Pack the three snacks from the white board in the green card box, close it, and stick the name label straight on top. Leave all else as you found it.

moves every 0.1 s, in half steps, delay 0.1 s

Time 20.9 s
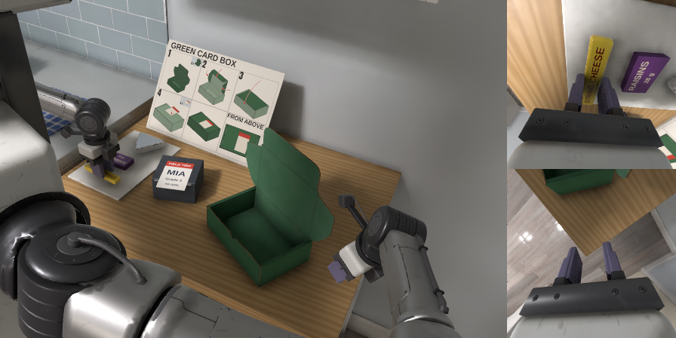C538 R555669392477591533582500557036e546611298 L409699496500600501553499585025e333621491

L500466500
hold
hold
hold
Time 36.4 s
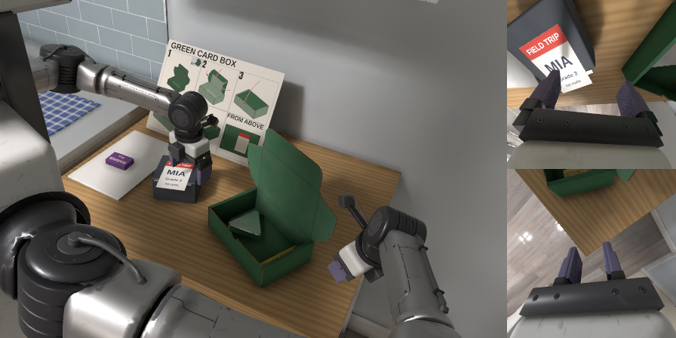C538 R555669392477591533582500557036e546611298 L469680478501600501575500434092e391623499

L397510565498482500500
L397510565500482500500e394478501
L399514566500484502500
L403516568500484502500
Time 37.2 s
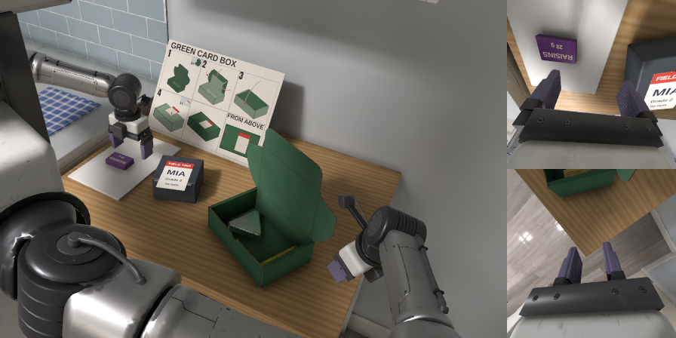C538 R555669392477591533582500557036e546611298 L426687507500600500589500455092e348618498

L456520538
L473512523
L485506511
hold
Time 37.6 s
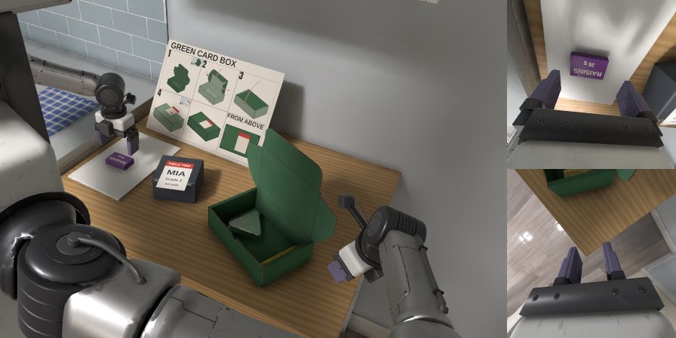C538 R555669392477591533582500557036e546611298 L416691516500600500590500457092e341617496

L498500502
hold
hold
L500518500500498500500
L500536500
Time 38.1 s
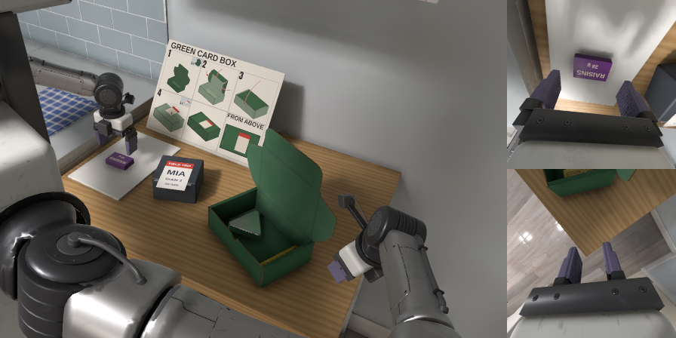C538 R555669392477591533582500557036e546611298 L415692516500600500590500457092e341617496

L500550498e516516503
L500556500e518516503
L500546502500498500500
L500530500
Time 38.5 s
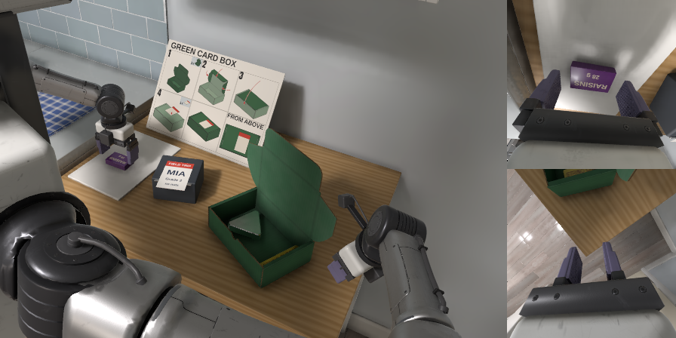C538 R555668392477591533582500557036e546611298 L415703516500600500591500458092e344621496

L500514498
hold
hold
L500498502500500500473
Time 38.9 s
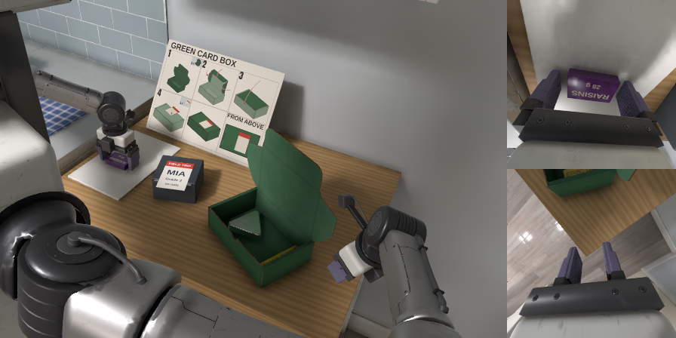C538 R555669392477591533582500557036e546611298 L415706516500600500591500459092e345622496

hold
L500500500
hold
hold
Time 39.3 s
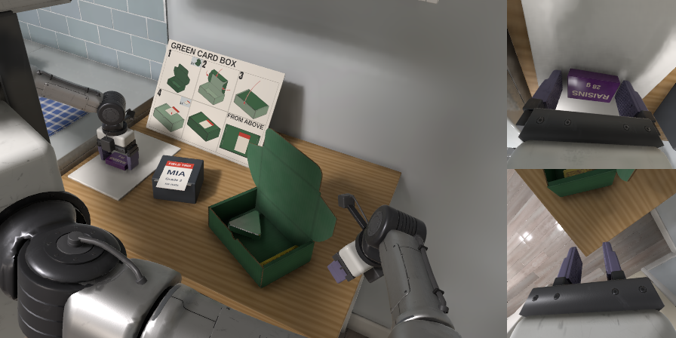C538 R555669392477591533582500557036e546611298 L415706516500600500591500459083e345622496

hold
hold
hold
L500496500
L500476500
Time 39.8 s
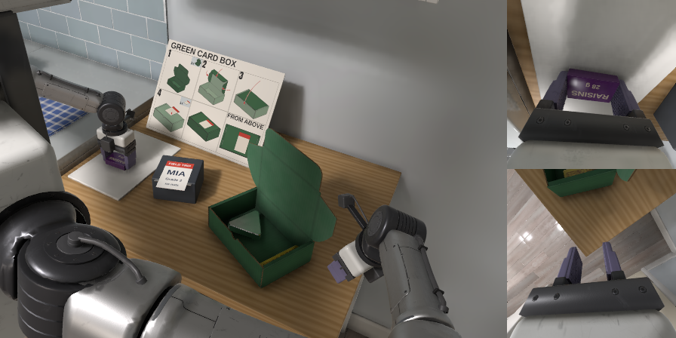C538 R555669392477591533582500557036e546611298 L415706516500600500591500459069e345622496

L500452500
L500442502
L500446502
L500466500
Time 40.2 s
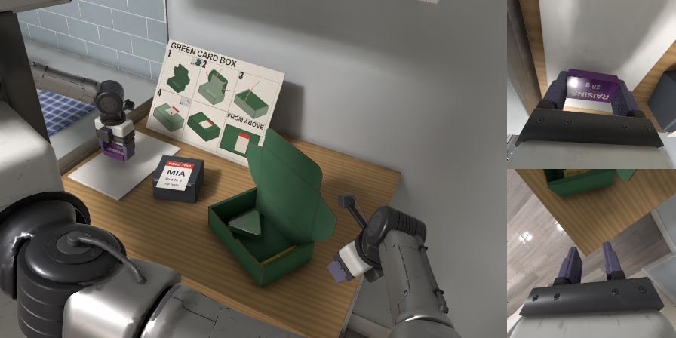C538 R555669392477591533582500557036e546611298 L414696516500600500591500459069e342619496

hold
hold
hold
L510496492500498500500
L525490483500492500500
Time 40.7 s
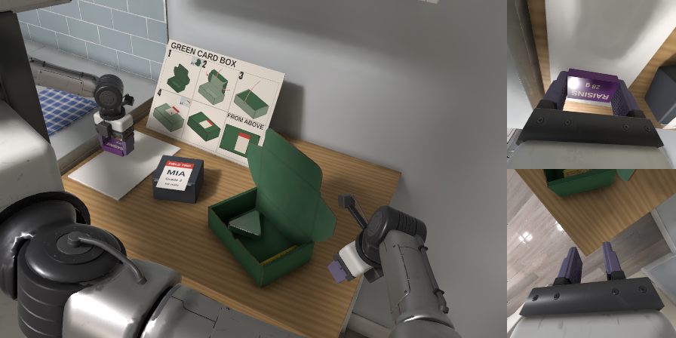C538 R555669392477591533582500557036e546611298 L415693516500600500591500459069e341617496

L543480472500486500500
L558474461500482500500
L574468449500476500500e551502516
L587464442500472500500e565500519
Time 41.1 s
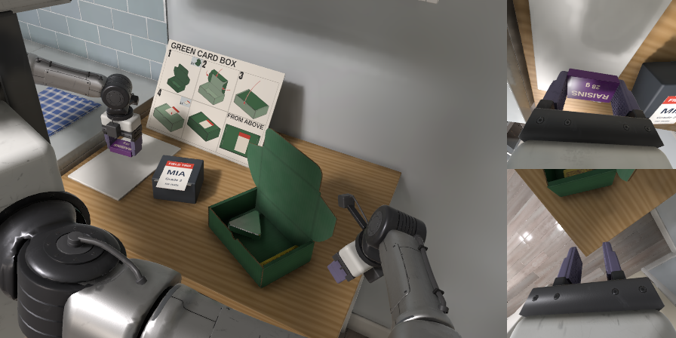C538 R555669392477591533582500557036e546611298 L423689510500600500594500467069e346618497

L593464438500470500500
L593470436498470500500
L595478434500468500500
L597484434500468500500
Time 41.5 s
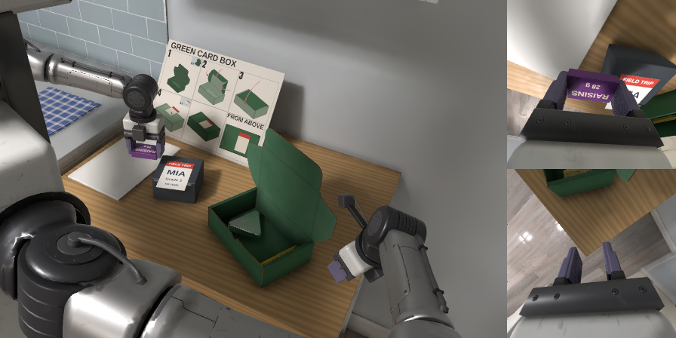C538 R555669392477591533582500557036e546611298 L442682497500600500599500489069e362620501

L597490432500470500500
L597492432500470498500e602514493
L597492432500470498500e605510487
L595492432500470500500e605514479
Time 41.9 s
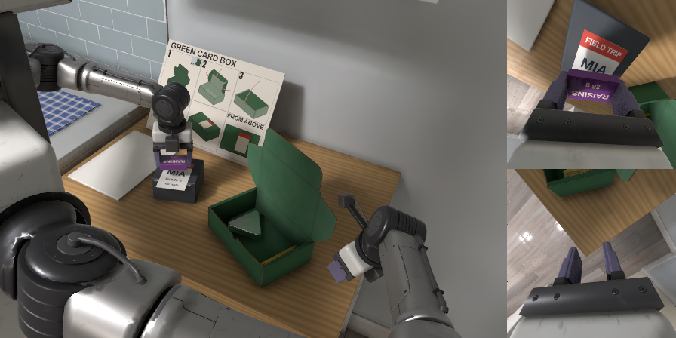C538 R555669392477591533582500557036e546611298 L463679483500600500599500512069e384624500

L595496432500468500500e605516471
L597498432500468498500e602514465
L597502432500470498500e602514457
L595508432500472500500e600514448
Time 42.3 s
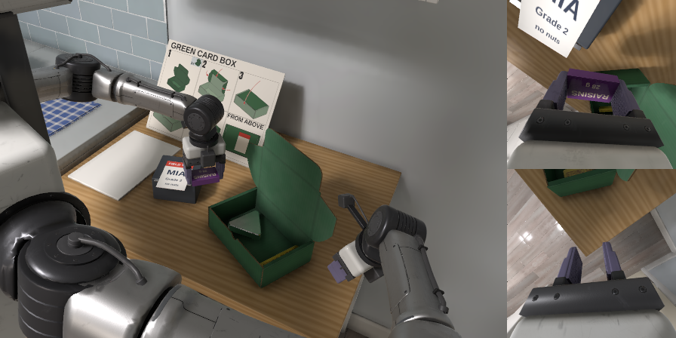C538 R555669392477591533582500557036e547611298 L484678468500600500594500535069e407627494

L593514432500474500500e597514442
L593518432500476498500e593512436
L591524434500484498500
L587528438500490498500
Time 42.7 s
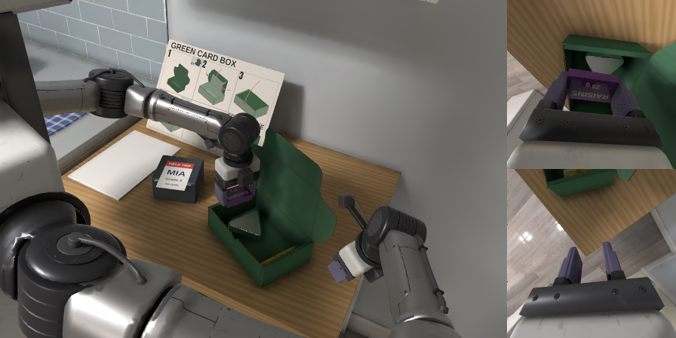C538 R555669392477591533582500557036e546611298 L504681453499600500585501553069e428630481

L572542447
L554554460
L533568477
L516576491
